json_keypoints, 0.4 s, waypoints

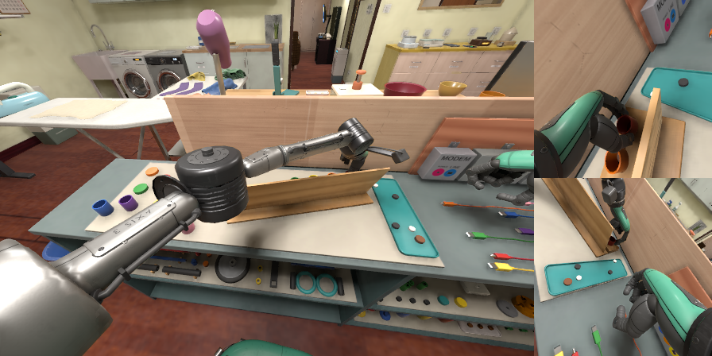R 528 -415 140, 0 0 -100, 72 70 0, 11, tips 17 28 106, 17 66 107, 6 43 74, -10 40 66, -21 39 60. L 649 -157 57, 2 2 -100, -90 43 -1, 31, tips 15 -22 125, 23 -69 126, 6 -69 126, -10 -43 56, -22 -42 51. Base. Head 12 34. Camera 159 18 464, 71 17 -68, 20 -98 -3
{"right": {"points": [527.2, -415.1, 260.1, 516.4, -426.2, 140.1, 538.8, -404.3, 140.1], "thumb": [17.5, 28.3, 106.4], "index": [17.4, 65.7, 107.5], "middle": [6.4, 43.4, 74.1], "ring": [-9.6, 40.4, 65.6], "little": [-21.4, 39.0, 59.7]}, "left": {"points": [646.3, -159.2, 176.5, 625.9, -146.0, 56.2, 672.3, -168.4, 56.9], "thumb": [15.5, -22.2, 124.6], "index": [22.9, -68.5, 125.9], "middle": [6.0, -68.9, 125.6], "ring": [-10.4, -43.2, 56.2], "little": [-21.6, -41.5, 51.2]}, "base": [0.0, 0.0, 0.000], "head": [0.202, 0.586]}

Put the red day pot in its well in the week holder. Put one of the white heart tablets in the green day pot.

{"right": {"points": [527.8, -415.7, 259.8, 516.7, -426.4, 139.7, 539.8, -404.5, 139.9], "thumb": [17.5, 28.4, 106.4], "index": [17.2, 65.7, 108.3], "middle": [6.4, 43.5, 74.3], "ring": [-9.7, 40.4, 65.4], "little": [-21.0, 39.1, 59.2]}, "left": {"points": [646.5, -160.1, 176.3, 625.6, -145.3, 56.2, 672.5, -168.9, 56.6], "thumb": [16.3, -21.0, 124.6], "index": [22.9, -69.5, 125.9], "middle": [6.0, -69.9, 125.6], "ring": [-9.7, -42.7, 55.9], "little": [-20.9, -40.6, 51.9]}, "base": [0.0, -0.4, 0.000]}
